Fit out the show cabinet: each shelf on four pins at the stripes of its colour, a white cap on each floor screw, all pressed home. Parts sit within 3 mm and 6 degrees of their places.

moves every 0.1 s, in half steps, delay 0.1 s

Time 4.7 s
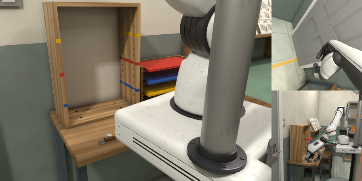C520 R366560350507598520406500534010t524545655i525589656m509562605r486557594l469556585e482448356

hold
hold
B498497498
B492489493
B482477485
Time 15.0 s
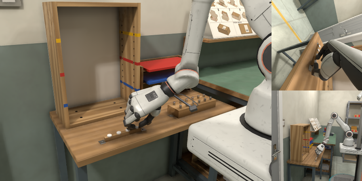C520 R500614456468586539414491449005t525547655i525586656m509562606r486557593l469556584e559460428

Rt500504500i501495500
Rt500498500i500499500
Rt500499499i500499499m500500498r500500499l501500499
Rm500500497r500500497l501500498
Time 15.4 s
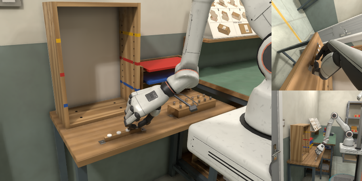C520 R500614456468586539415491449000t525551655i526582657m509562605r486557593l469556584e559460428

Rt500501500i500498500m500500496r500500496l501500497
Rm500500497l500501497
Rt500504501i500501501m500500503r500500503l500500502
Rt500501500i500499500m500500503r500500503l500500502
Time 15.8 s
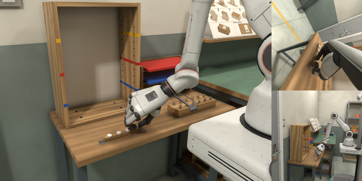C520 R500614456468586539415491449000t525550654i526581657m509562601r486557590l470556581e559460428

Ri500499499m499500500r499500500l500500501
Rm500500497l500500498
Rm500500497r500501497
Rm500500498r500501498l501500498
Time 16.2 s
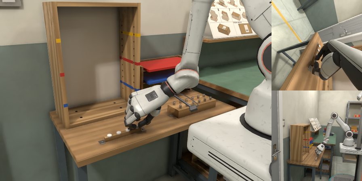C520 R500614456468586539415491449000t524551654i526581657m509562602r486557591l469556582e559460428

hold
Rm500500499r500500499
R501498498
R501496498
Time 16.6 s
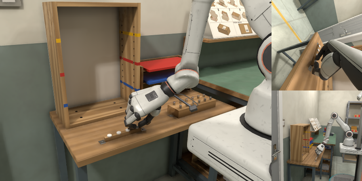C520 R500614456468586539414491449000t524550654i526581656m509562601r486558589l470556581e559460428

R503494499t500502500
R502490501
R500484500i500499500
R498476499500498500500t500503500i500498501m500500505r500499505l500499504
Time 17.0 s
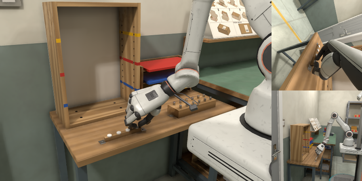C520 R500613456468586539415491449000t524552654i526580656m509562600r486558589l470556581e560459427

R500482500t500504500i500496501
R502492501500498500500t500504500i500496500
Rt500504500i501495500
Rt500504500
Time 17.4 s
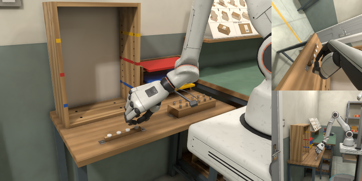C520 R500610456467586539415491448000t524556654i526577657m509561605r486557594l470555584e561457425

R500498500t500494500i499506500
R498496499500502500500t500490500i498511499
hold
R501504498
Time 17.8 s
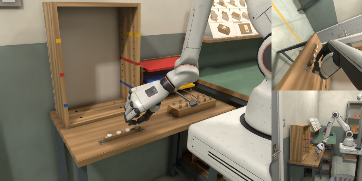C520 R499609456468586539415491448000t524552655i526581657m509562605r486557594l470555585e561457425

R500508500i500501500
R500506500
hold
hold
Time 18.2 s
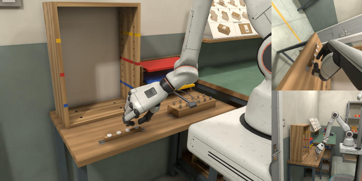C520 R499611456468586539415491448006t524547655i525586657m509562605r486557594l470555585e560458426

hold
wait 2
R504506500
R505512498500502500500
R504514500
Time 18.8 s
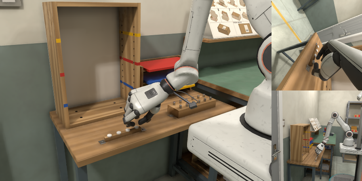C520 R500612456468586539415491449005t524547655i525586657m509562605r486557594l470555585e560458426

R503512499
R503508499
R501504498
hold
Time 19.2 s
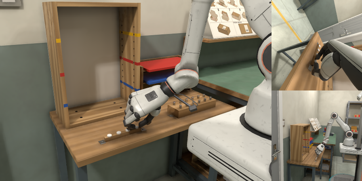C520 R500614456468586539414491449005t524547654i525586657m509562605r486557594l470555585e559460428

hold
R501500498
R503498499
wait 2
R500498500t501499501
hold
Rt500503500i500497500
Rt500505500i501495500
hold
Rt500504500i501495500
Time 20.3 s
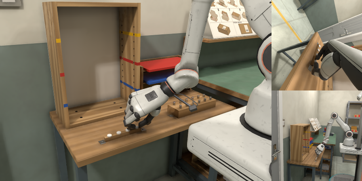C520 R500614456468586539414492449002t525550655i525584657m509562605r486557594l470555585e559460428

Rt500499499i500499499
Rt500500499m500500498r500501498l501501498
Rm500500497r500501497l501501497
Rt500502500i500498500m500500496r500500496
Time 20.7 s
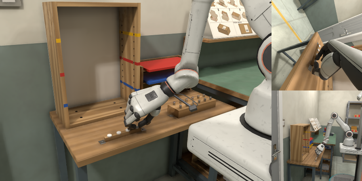C520 R500614456468586539414491449001t524550654i526582656m509562605r486557593l470555584e559460428

Rr500500497l500500498
Rm500500498
Ri500498499l500500499
hold
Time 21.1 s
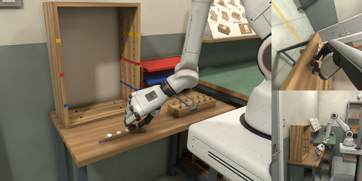C520 R500614456468586539414491449000t524550655i526582657m509562601r486557590l470556581e559460428

R503496499
R503494499
R500490500
R500486500
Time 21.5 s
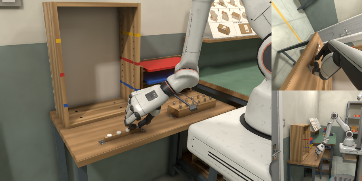C520 R500614456468586539414491449000t524550655i526582657m509562600r486557589l470556581e560459428

R500476500500496500500
R494468504500492500500
R470466515500486496500
R444472524501482494500
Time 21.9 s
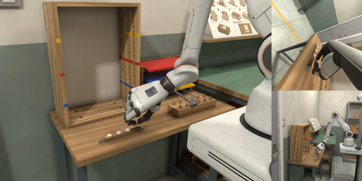C520 R499609456467586538416492447000t524550655i526582657m509562600r486557589l470556581e561456425

R423480532501480494500
R413486535501482494500
R409490535502484494500
R407490534504484495500
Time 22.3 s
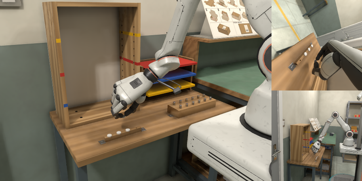C520 R483604462467588534424496435000t524550655i526582657m509562600r486557589l470556581e555458423

R409492535503484497500
R408494537505486498500
R412496538504486500500
R415494542504486500500
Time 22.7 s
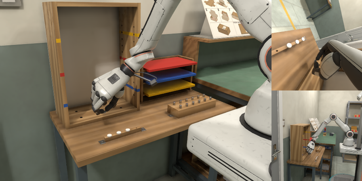C520 R463603470467589532432501427000t524550655i526582657m509562600r486557589l470556581e546465426

R419496552501486503500
R425498559500486504500
R434500563499486508500
R440502564495486511500
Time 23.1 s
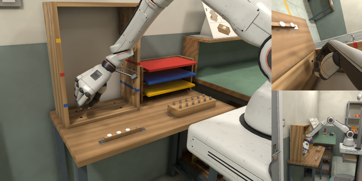C520 R446603479464589530439502421000t524550655i526582657m509562600r486557589l470556581e537479432

R454508552493488512500
R464512539493490510500
R475516524495492511500
R486518512496494509500
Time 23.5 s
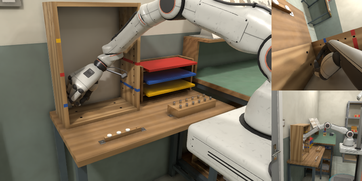C520 R432604492456587521449495414000t524550655i526582657m509562600r486557589l470556581e533500440

R494516504498496506500
R499512502
R503506499
R503502499
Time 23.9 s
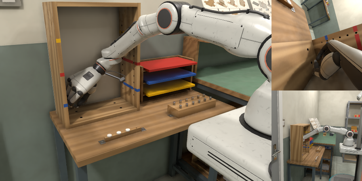C520 R430608493452586517452491413000t524550655i526582657m509562600r486557589l470556581e532509442

hold
hold
R503498499
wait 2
R504496500
hold
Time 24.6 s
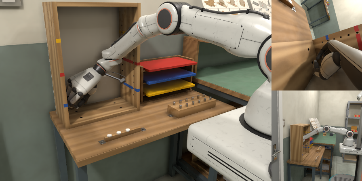C520 R430609493452586518452491413000t524550655i526582657m509562600r486557589l470556581e532509442

hold
hold
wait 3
R496504500
R491510501
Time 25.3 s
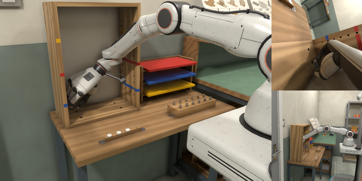C520 R430609494452586518452491413000t524550655i526582657m509562600r486557589l470556581e532509442

R494512499
R500508500
R503508499
R502506501
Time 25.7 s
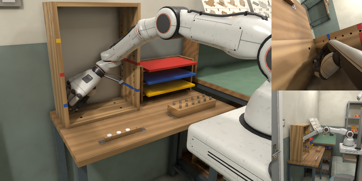C520 R428611494452586517452491413000t524550655i526582657m509562600r486557589l470556581e531513442

R502504501
R503504499
R503506497
R503506497r500501499
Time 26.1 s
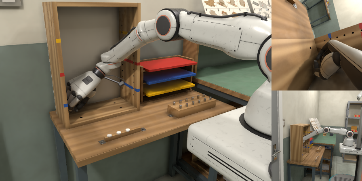C520 R428613494452586517452491413000t524550655i526582657m509562600r486557589l470556581e531514443

hold
Rt501502499
hold
hold
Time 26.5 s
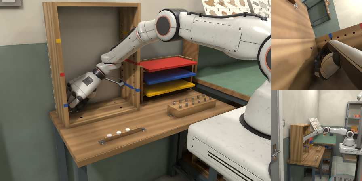C520 R428614494452586518452491413000t524550655i526582657m509562600r486558589l470556580e531514443

Rt502507497i502493497
R503498499t502509496i502491496m500500499l500500499
Rt500503499i500497499
Rt499499500i499501500m500500501l500500501
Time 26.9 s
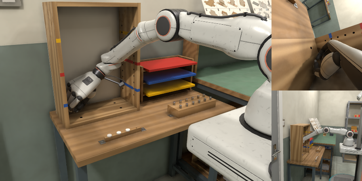C520 R428614494452586518452491413000t524550655i526581657m509562600r486558588l469556580e531514443

Rt500498500i500502500m500500501l500500501
Rt500497500i500503500
Rt500496500i499503500
Rt501494500i499506499m500500501r500500501
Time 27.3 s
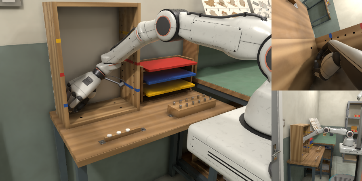C520 R428614494452586518452491413003t523549654i526584657m509562600r486558588l469556581e531514443

Rt501494500m500500503r500500503l501500502
Rt501495500
Rm499500503r500500503l501500502
R503496499t501498501m499500502r500499502l500500502
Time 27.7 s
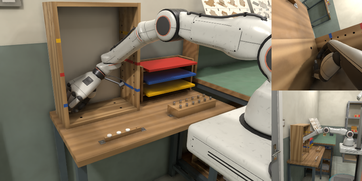C520 R428614494452586518452491413011t524543654i525589656m509562603r486558591l470556583e531514443

R504492502500502500500
R504486506500504500500m500500501r500499502
R507486514500506500500t500502500
R511488520500510500500t500503500
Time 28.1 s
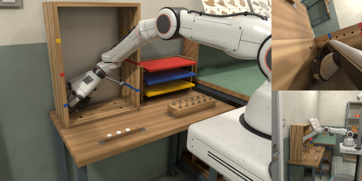C520 R429612495453586518450491414013t525541655i525590656m509561605r486557593l469556584e531513443

R510494517500508500500
R507500509500504500500
R505506504
R504506502
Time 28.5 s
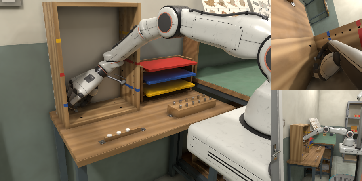C520 R430612498454586520446491416010t525544655i525590656m509561605r486557594l469556584e532512443

R503506499
R503512497i500499501
R504518495
R506522496
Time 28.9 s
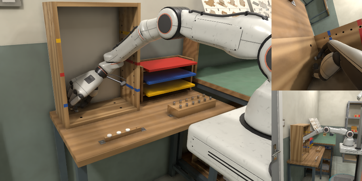C520 R430613498453586521446491416010t525544655i525589655m509561605r486557594l469556584e532513443

R507526494
R508530492i500500503
hold
hold
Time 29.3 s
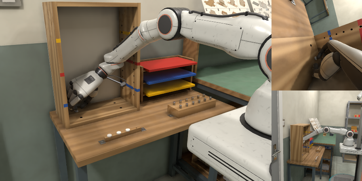C520 R430613498453586520446490417009t525544655i525588654m509561605r486557594l469556584e532513444

R506514496501500498500i499500504
R503502497500500500500
R503500499i499501504
hold
R500500500
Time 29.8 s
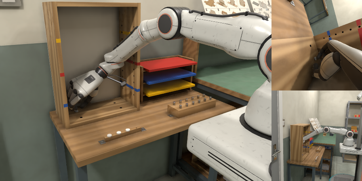C520 R430613498453586520446489417009t525544655i525588657m509561605r486557594l469556584e533513444

R500500500
R501494498
R501486498t499503500i500499500
R503474497503502499500i500498498
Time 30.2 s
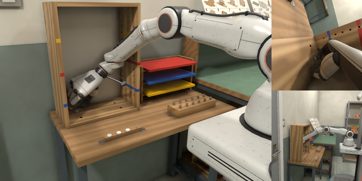C520 R430612498453586520446490417010t525544655i524589659m509561605r486557594l469556584e533512443

R509464493503504497500i501497498
R521464481506508496500
R537472466507510494500i500499499
R551480448508512492500
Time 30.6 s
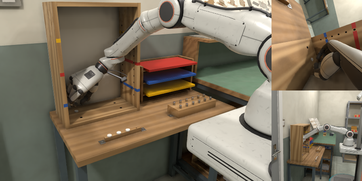C520 R432606497455586524443493418006t524547655i525587657m509561605r486557594l469556584e533501441

R559486434506512492500
R565492424503512493500
R573496420500512496500
R582498426496512498500
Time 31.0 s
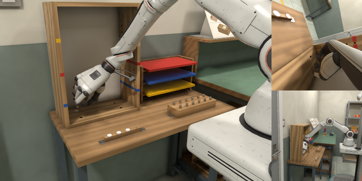C520 R444603484462587532435500424005t524547655i525587657m509561605r486557594l469556584e538478432

R588500431494512499500
R593500435493512501500
R592500437495514502500
R590502438495514502500
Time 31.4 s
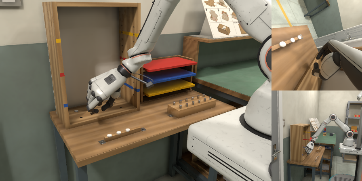C520 R463603469465587534428497431005t524547655i525587657m509561605r486557594l469556584e547464425

R591506439494514504500
R585510443496516505500
R577516448497518503500
R556520461499516502500
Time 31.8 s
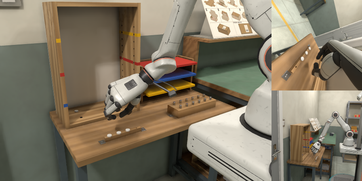C520 R482605456465587536420493440005t524547655i525587657m509561605r486557594l469556584e555456421

R532522477501514503500
R513520490500508500500
R503514497
R501508498
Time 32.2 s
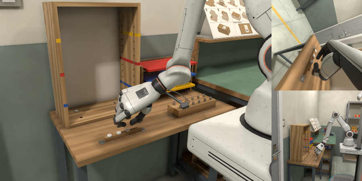C520 R491609451468586539415491449005t524547655i525587657m509561605r486557594l469556584e556456421

R501504498
hold
hold
hold
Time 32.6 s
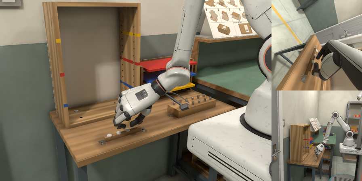C520 R491611451468586539415492449005t524547655i525587657m509561605r486557594l469556584e555457422

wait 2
R503506499
R505512498
R505514498
R503510499
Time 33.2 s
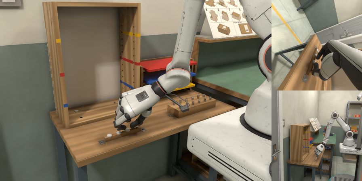C520 R491612450468586539415492449005t524547655i525587657m509561605r486557594l469556584e554458423

R501508498
R501504498
R503502499
R502502501499500502500
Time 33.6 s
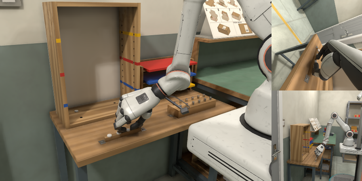C520 R491614450468586539415492449005t524548655i525587657m509561605r486557594l469556584e553460424

Rt501499500
hold
R501500498
R501498498
R501496498
Rt501499501
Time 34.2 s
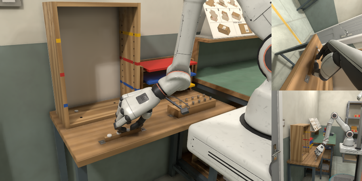C520 R491614450468586539415491449006t524547654i525587657m509561605r486557594l469556584e553460425

hold
R502498501t499500500
Rt499500500
Rt499503500i500497500
Rt500505500i500495500
hold
Rt501504500i501495500
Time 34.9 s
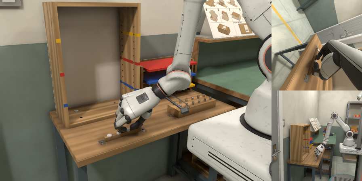C520 R491614450467586539415491449003t524549655i525585657m509561605r486557594l469556584e553460425

Rt500503500i501495500
Rt500499499i500499499
Ri500499498m500500498r499500498l501500499
Rt500500498m500500497r499501496l501500497
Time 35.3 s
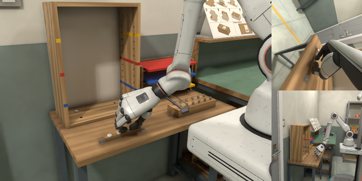C520 R491614450467586539415491449000t524551655i526582658m509561605r486557594l469556584e554460425

Rt500502499i500497499m500500496
Rr500501497
Rl500500499
Rm500500499l500500499
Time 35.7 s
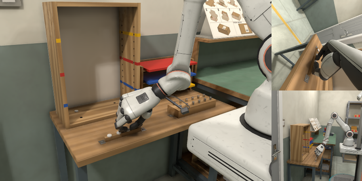C520 R491614450467586539415491449000t524550654i526581656m509561601r486558590l470556581e553460425

R503498499r500500499
R503494499
R500490500
R500486500
R499476502500504500500
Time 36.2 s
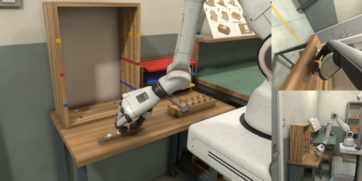C520 R491613450467586539415491449000t524550654i526581657m509562600r486558589l469556581e554459424

R499468506502510501500
R492468523502518501500
R486476544503526499500
R476482570504532500500
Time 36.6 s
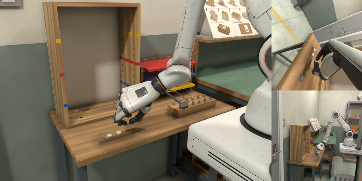C520 R490607453470586541411491455000t524550654i526581657m509562600r486558589l469556581e556455419

R473488584506532501500
R471492592506532501500
R472494595506532502500
R472494595506530502500
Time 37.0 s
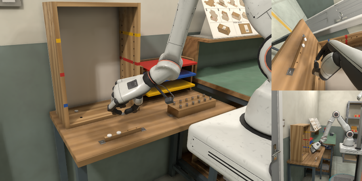C520 R486605468480585549404492474000t524550654i526581657m509562600r486558589l469556581e553456419

R474494596506530501500
R474494596506530501500
R474496596506528502500
R475496598506528502500
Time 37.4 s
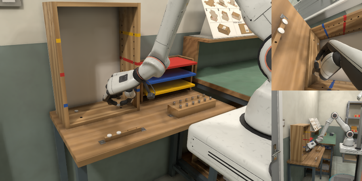C520 R479604492493584554400491500000t524550654i526581657m509562600r486558589l469556581e549461422

R477496599504528502500
R481502590499528502500
R484506582497526501500
R492514560496520500500
